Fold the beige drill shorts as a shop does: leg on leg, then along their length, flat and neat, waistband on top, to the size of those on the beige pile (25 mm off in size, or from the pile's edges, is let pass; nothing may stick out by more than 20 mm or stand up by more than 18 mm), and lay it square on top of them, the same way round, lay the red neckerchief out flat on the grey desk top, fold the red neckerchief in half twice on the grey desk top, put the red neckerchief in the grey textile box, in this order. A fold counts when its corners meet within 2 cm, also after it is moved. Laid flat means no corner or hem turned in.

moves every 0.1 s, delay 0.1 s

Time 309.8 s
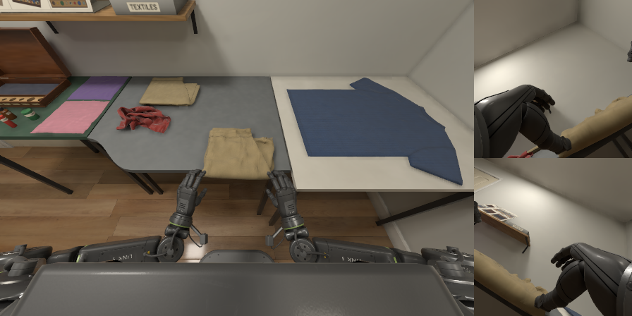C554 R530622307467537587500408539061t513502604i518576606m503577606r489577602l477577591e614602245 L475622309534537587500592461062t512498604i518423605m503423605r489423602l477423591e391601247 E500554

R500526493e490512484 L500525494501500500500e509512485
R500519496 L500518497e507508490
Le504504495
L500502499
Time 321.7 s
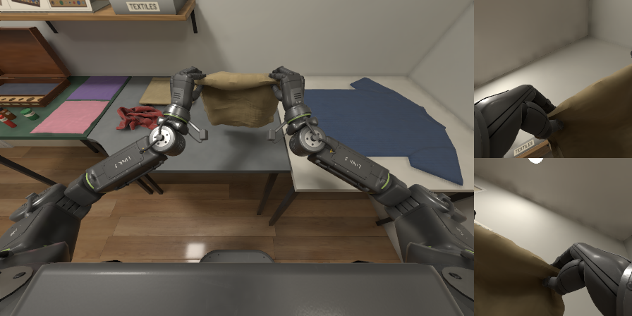C555 R528560358466517592500402518003t514530605i518546607m508546607r490537601l476540592e606593276 L478560359535517592500598482003t514471604i519455606m507456606r489459603l477460592e399593277 E500554

hold
hold
hold
hold
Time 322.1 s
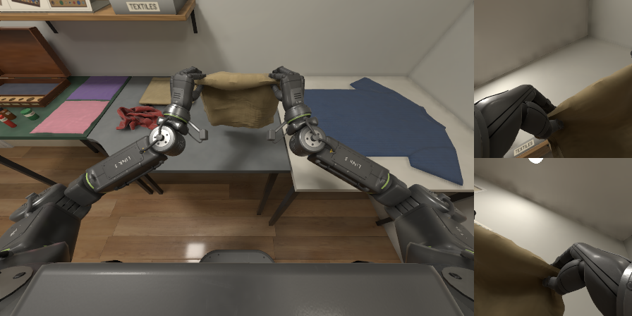C555 R528560358466517592500402518003t514530605i518546607m508546607r490537601l476540592e606593276 L478560359535517592500598482003t514471604i519455606m507456606r489459603l477460592e399593277 E500554

hold
hold
hold
hold
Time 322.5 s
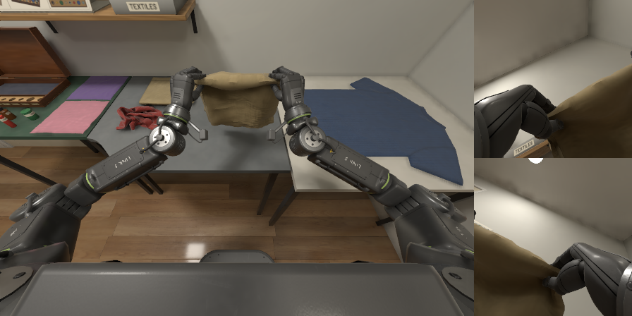C555 R528560358466517592500402518003t514530605i518546607m508546607r490537601l476540592e606593276 L478560359535517592500598482003t514471604i519455606m507456606r489459603l477460592e399593277 E500554

hold
hold
hold
hold
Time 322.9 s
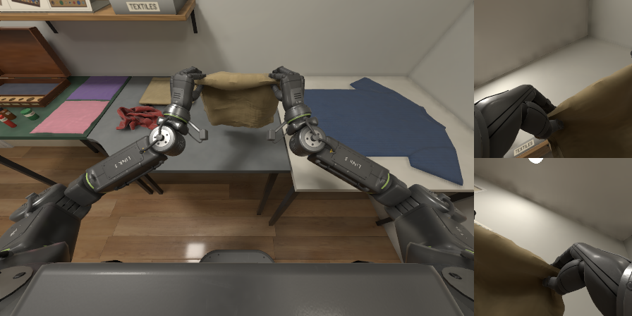C555 R528560358466517592500402518003t514530605i518546607m508546607r490537601l476540592e606593276 L478560359535517592500598482003t514471604i519455606m507456606r489459603l477460592e399593277 E500554

hold
B501502500
B505506500
B510513500
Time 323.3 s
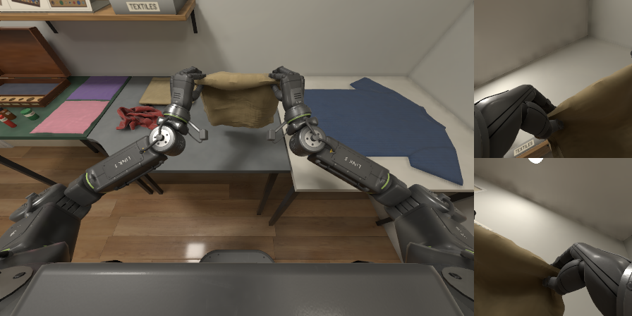C555 R528560358466517592500402518003t514530605i518546607m508546607r490537601l476540592e606593276 L478560359535517592500598482003t514471604i519455606m507456606r489459603l477460592e399593277 E500554

B515521500
B519528500
B524534500
B528540501
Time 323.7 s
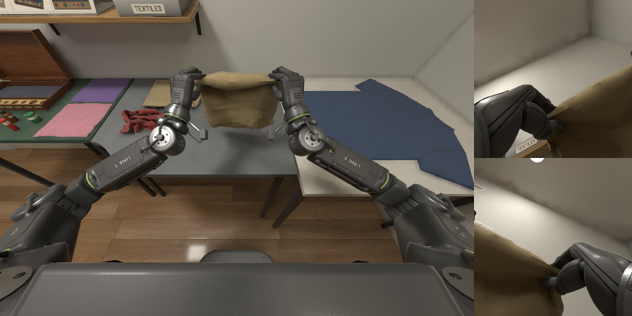C555 R528560359466517592500402518003t514530605i518546607m508546607r490537601l476540592e606593276 L478561359535517592500598482003t514471604i519455606m507456606r489459603l477460592e398593277 E500554

B532545501
B535548500
B537552500
B539555500
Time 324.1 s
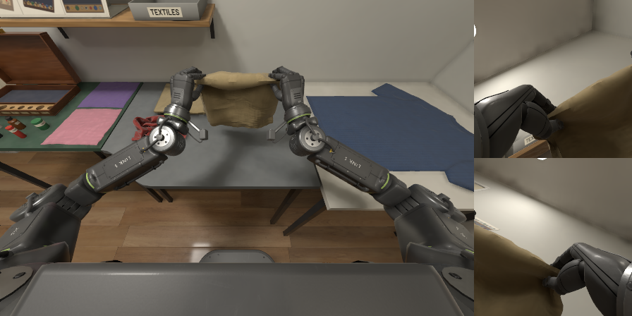C555 R528560359466517592500402518003t514530605i518546607m508546607r490537601l476540592e603593278 L478561359535517592500598482003t514471604i519455606m507456606r489459603l477460592e396593279 E500554

B540557500
B541557501
B541557501
B540556500
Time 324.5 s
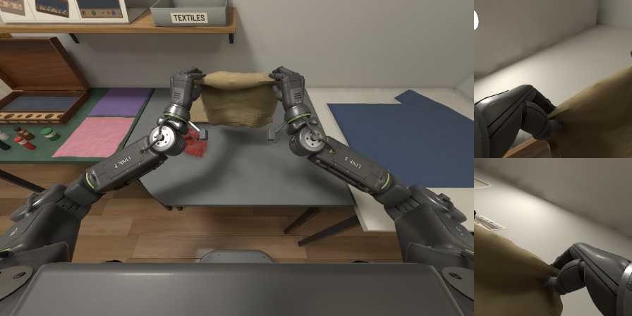C555 R528560359466517592500402518003t514530605i518546607m508546607r490537601l476540592e607593276 L478561359535517592500598482003t514471604i519455606m507456606r489459603l477460592e399593277 E500554

B539555500
B537552500
B534548501
B531543501
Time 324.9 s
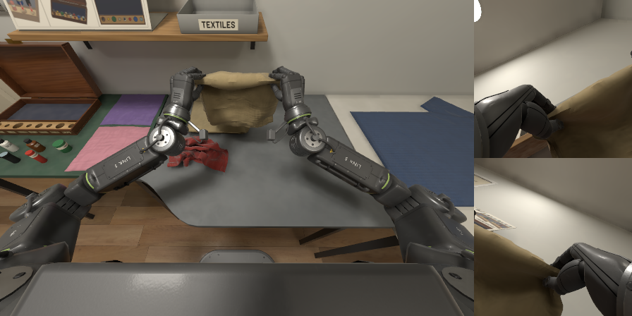C555 R528560358466517592500402518003t514530605i518546607m508546607r490537601l476540592e607593276 L478561359535517592500598482003t514471604i519455606m507456606r489459603l477460592e399593277 E500554

B527538500
B523533500
B519526500
B514519500
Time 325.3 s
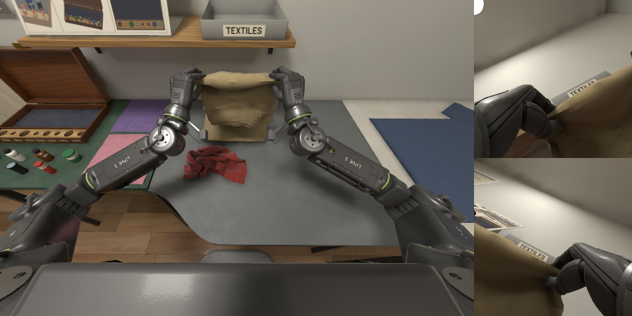C555 R528560358466517592500402518003t514530605i518546607m508546607r490537601l476540592e607593275 L478561359535517592500598482003t514471604i519455606m507456606r489459603l477460592e399593277 E500554

B509512500
B504506500
hold
hold
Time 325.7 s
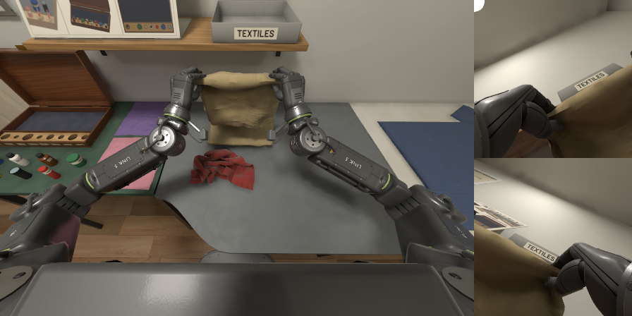C555 R528560358466517592500402518003t514530605i518546607m508546607r490537601l476540592e607593275 L478561359535517592500598482003t514471604i519455606m507456606r489459603l477460592e400593277 E500554

hold
hold
hold
hold
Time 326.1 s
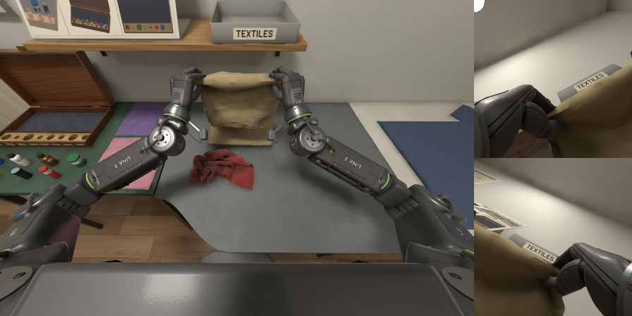C555 R528560358466517592500402518003t514530605i518546607m508546607r490537601l476540592e606593276 L478560359535517592500598482003t514471604i519455606m507456606r489459603l477460592e399593277 E500554

hold
hold
hold
hold
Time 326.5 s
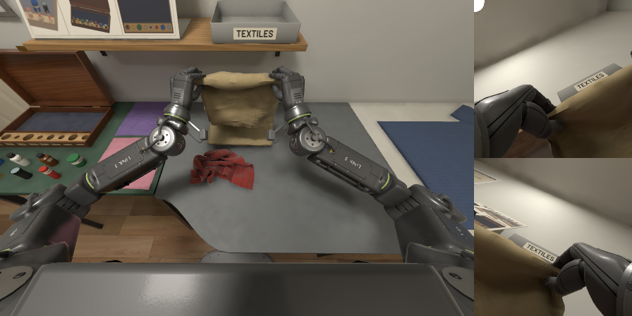C555 R528560358466517592500402518003t514530605i518546607m508546607r490537601l476540592e606593276 L478560359535517592500598482003t514471604i519455606m507456606r489459603l477460592e399593277 E500554

hold
hold
hold
hold
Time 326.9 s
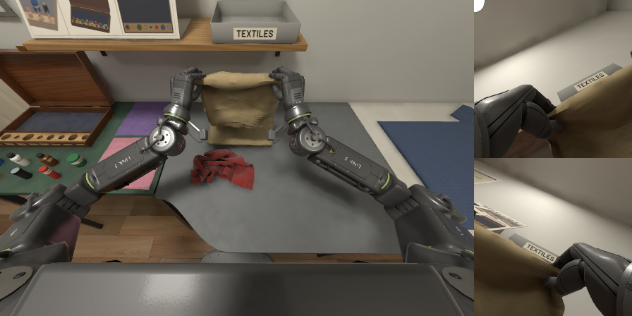C555 R528560358466517592500402518003t514530605i518546607m508546607r490537601l476540592e606593276 L478560359535517592500598482003t514471604i519455606m507456606r489459603l477460592e399593277 E500554

hold
hold
hold
hold
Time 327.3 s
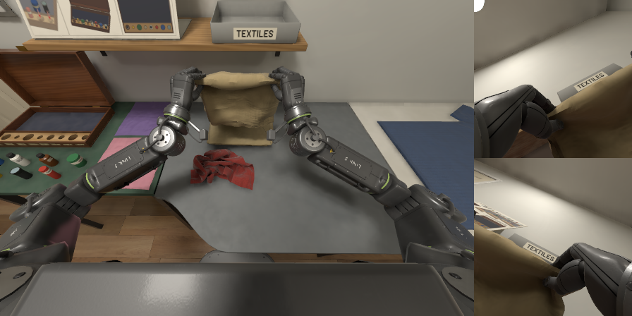C555 R528560358466517592500402518003t514530605i518546607m508546607r490537601l476540592e606593276 L478561359535517592500598482003t514471604i519455606m507456606r489459603l477460592e399593277 E500554

hold
hold
hold
hold
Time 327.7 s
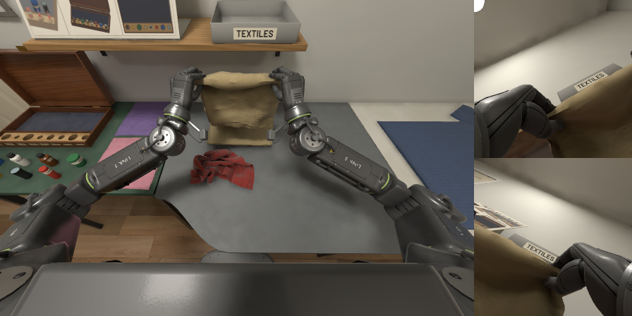C555 R528560358466517592500402518003t514530605i518546607m508546607r490537601l476540592e606593276 L478560359535517592500598482003t514471604i519455606m507456606r489459603l477460592e399593277 E500554

hold
hold
hold
hold
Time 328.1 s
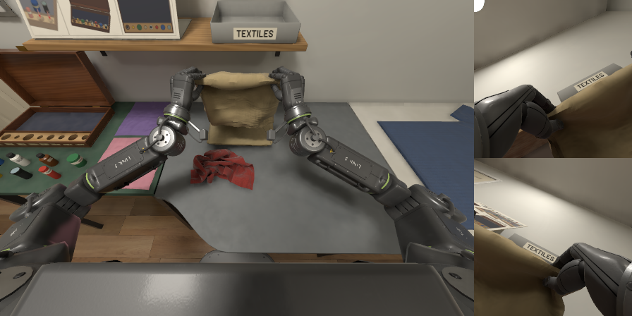C555 R528560358466517592500402518003t514530605i518546607m508546607r490537601l476540592e606593276 L478560359535517592500598482003t514471604i519455606m507456606r489459603l477460592e399593277 E500554

hold
hold
hold
hold
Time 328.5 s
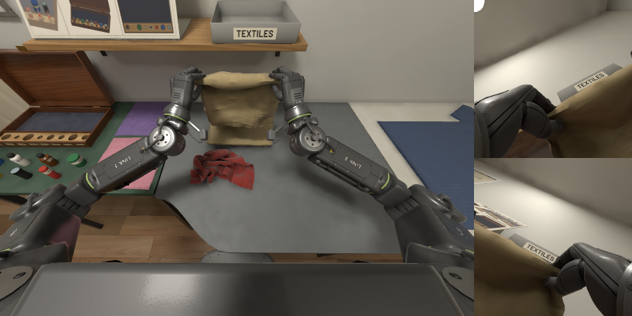C555 R528560358466517592500402518003t514530605i518546607m508546607r490537601l476540592e606593276 L478560359535517592500598482003t514471604i519455606m507456606r489459603l477460592e399593277 E500554

hold
hold
hold
hold
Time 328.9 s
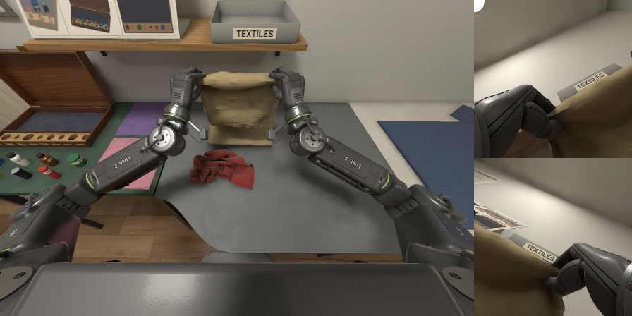C555 R528560358466517592500402518003t514530605i518546607m508546607r490537601l476540592e606593276 L478560359535517592500598482003t514471604i519455606m507456606r489459603l477460592e399593277 E500554

R500500499 L500500499
R500507502 L500507502
R500514506 L500514506501500500500
R500519510501501500500 L500519510
R500520512 L500520512
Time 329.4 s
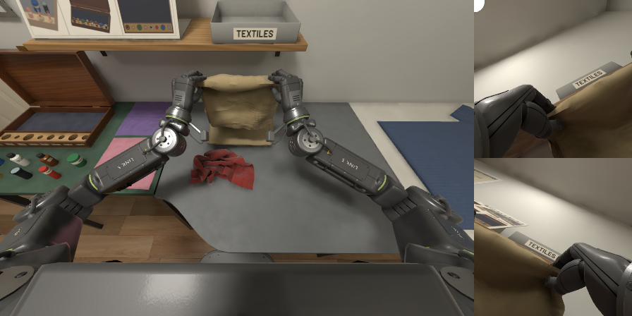C555 R528564360466517593500402518003t514530605i518547607m508546607r490537601l476540592e606594275 L478564361535516592500598482003t514471604i519455606m507456606r489459603l477460592e400594277 E500554

R500517514 L500516513
R501512515 L499512515
R501507517 L499506517
R501503519e492499509 L499503519e508499510
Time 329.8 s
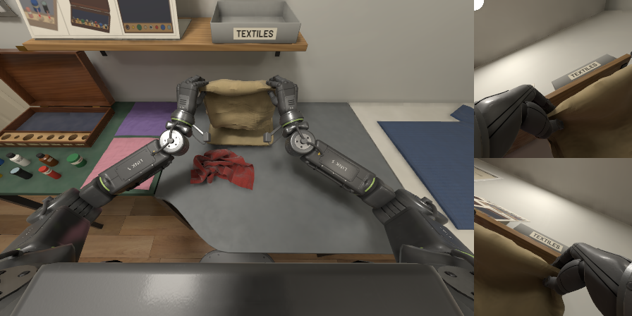C555 R528569365467516593500402517003t514530605i518547607m508546607r490537601l476540592e602598275 L478570366535516592500598483003t514471604i519455606m507456606r489459603l477460592e403598277 E500554

R501501521e491498512 L500500520501500500500
R501500522e490498512 L500500521
R501500523e489499513 L500500523
R500499524e487499513 L500500524
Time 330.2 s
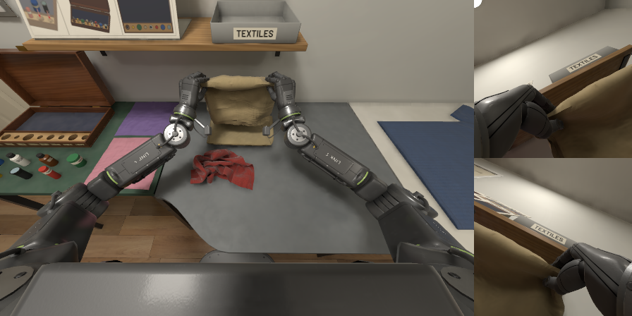C555 R529570374466516593500402517003t514530605i518547607m508546607r490537601l476540592e599597280 L478570375535516592500599483003t514471604i519455606m507456606r489459603l477460592e407597281 E500554

R500499526e486498514 L499499526
R500499527e485497515 L500499527
R501499528e484496516 L500499528
R500500529e483495517 L500500529
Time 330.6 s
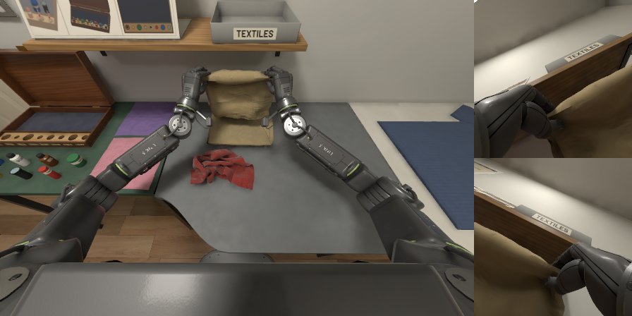C555 R529571384466516593500401517003t514530605i518547607m508546607r490537601l476540592e594596285 L478571385535516592500599483003t514471604i519455606m507456606r489459603l477460592e412596286 E500554

R500499530 L500499530
R500499530 L499499530
R500499530 L500499530
R500499530 L500499530
